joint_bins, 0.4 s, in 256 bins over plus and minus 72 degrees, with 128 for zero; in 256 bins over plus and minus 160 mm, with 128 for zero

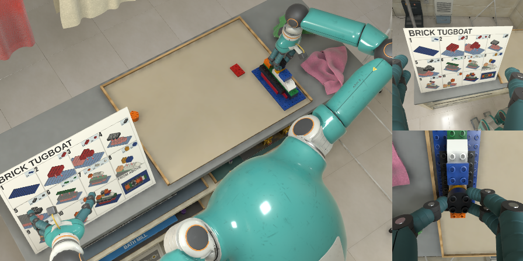R joints 80 123 -58 117 113 -80 -65, 366 -460 129, 0 2 -100, 12 99 2, 22, tips 0 -20 145, 12 19 147, -12 19 146. L joints 134 147 -66 118 -47 77 -96, 328 426 379, 72 -37 -58, -38 -92 11, 126, tips 0 75 145, 12 -74 147, -12 -74 147. Torso joints 396. Base. Camera -225 591 1720, 32 -36 -87, -68 -73 5

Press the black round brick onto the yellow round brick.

127 127 127 128 128 129 125 14 128 128 128 128 128 128 128 128 128 128 128 128 128 128 128 128 255 128 128 128 128 128 128 128 128 128 128 128 128 128
